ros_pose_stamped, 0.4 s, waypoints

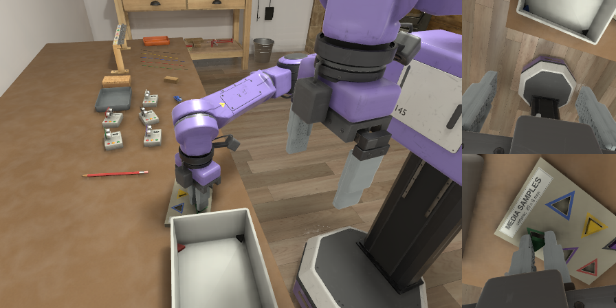R 663 -66 38, 1 0 -100, 40 -92 1, 15. L 563 168 299, 0 0 -100, 0 -100 0, 94. Camera 763 374 520, -29 -74 -61, -94 35 2
right_pose: {position: {x: 0.6632, y: -0.0657, z: 0.0375}, orientation: {x: 0.979, y: 0.206, z: 0.005, w: 0.003}}
right_gripper: {position: 0.0150}
left_pose: {position: {x: 0.5625, y: 0.1682, z: 0.2994}, orientation: {x: -1.000, y: 0.000, z: 0.000, w: 0.000}}
left_gripper: {position: 0.0940}

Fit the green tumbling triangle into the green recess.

right_pose: {position: {x: 0.6633, y: -0.0657, z: 0.0315}, orientation: {x: 0.979, y: 0.206, z: 0.007, w: -0.001}}
right_gripper: {position: 0.0101}
left_pose: {position: {x: 0.5624, y: 0.1682, z: 0.2995}, orientation: {x: -1.000, y: 0.000, z: 0.000, w: 0.000}}
